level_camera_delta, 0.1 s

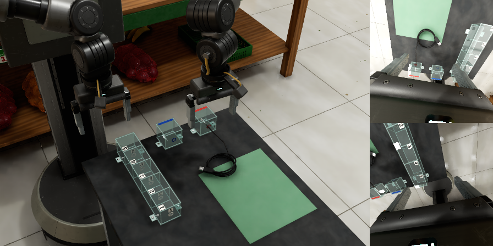R -197 722 779, 0 100 0, -90 0 -43, 110. L 77 721 804, 0 100 0, -90 0 -43, 110. Camera 909, 1 68 73, 100 -1 0

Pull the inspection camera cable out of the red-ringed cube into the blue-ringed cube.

L500500500500500500460
